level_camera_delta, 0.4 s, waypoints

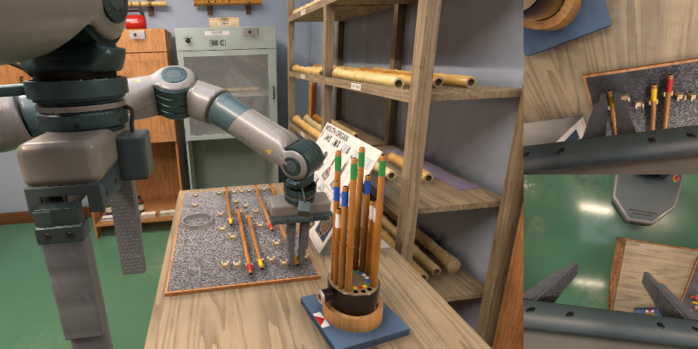R -139 212 277, 0 100 0, -14 0 99, 128. L 67 456 746, -3 98 17, -99 0 -14, 14. Base. Camera 489, -1 31 95, 100 3 0

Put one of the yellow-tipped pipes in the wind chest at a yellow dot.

R500500500 L500504499500500500500 B500500500
